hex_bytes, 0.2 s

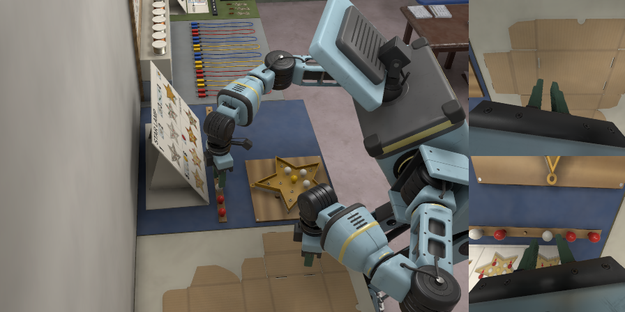R -29 1166 1190, 0 100 0, 36 0 -93, 35. L 205 1110 849, 1 100 0, -13 0 -99, 16. Base. Camera 1222, 1 67 74, 100 -1 0

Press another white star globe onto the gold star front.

800802868800800800AF5800800800800800800D9E800800800
